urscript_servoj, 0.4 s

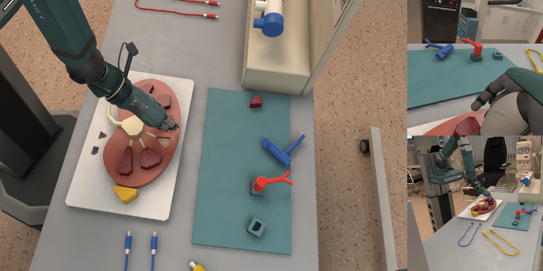R joints -7 46 128 -39 42, 553 97 921, 20 43 -88, 91 -42 0, 26, tips 15 18 125, 15 76 125, 7 43 72. Torso joints 752. Camera 779 -253 1664, -15 42 -90, 90 44 5
servoj([-0.1270, 0.7990, 2.2332, -0.6834, 0.7328])
rq_move(185)
set_thumb([0.015, 0.018, 0.125])
set_index([0.015, 0.076, 0.125])
set_middle([0.007, 0.043, 0.072])
set_torso([0.752])

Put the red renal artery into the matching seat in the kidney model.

servoj([-0.1004, 0.7742, 2.0468, -0.4156, 0.6334])
rq_move(198)
set_thumb([0.015, 0.022, 0.124])
set_index([0.015, 0.072, 0.125])
set_middle([0.007, 0.044, 0.074])
